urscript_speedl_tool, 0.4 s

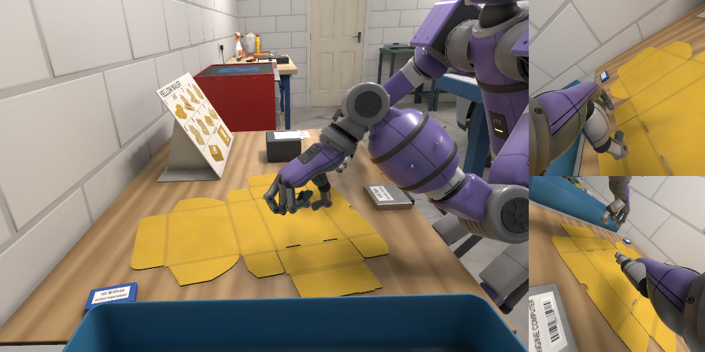R 170 360 795, -13 99 -11, -77 -17 -61, 29, tips 55 104 74, 26 141 100, 5 153 102, -18 145 98. L 51 317 555, 0 100 0, 97 0 23, 29, tips 16 -17 107, 16 -78 107, 6 -44 74, -10 -40 66. Base. Camera 1210, -2 39 92, 100 4 0

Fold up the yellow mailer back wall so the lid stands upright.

speedl(in_tool([0.000, 0.000, 0.000, 0.00, 0.00, 0.00]), a=5) # right
rq_move(180) # right
set_thumb([0.000, 0.000, 0.000]) # right
set_index([0.000, 0.000, 0.000]) # right
set_middle([0.000, 0.000, 0.000]) # right
set_ring([0.000, 0.000, 0.000]) # right
speedl(in_tool([0.000, 0.000, 0.000, 0.00, 0.00, 0.00]), a=5) # left
rq_move(177) # left
set_thumb([0.000, 0.000, 0.000]) # left
set_index([0.000, 0.000, 0.000]) # left
set_middle([0.000, 0.000, 0.000]) # left
set_ring([0.000, 0.000, 0.000]) # left
set_base([0.212, 0.021, 0.171])
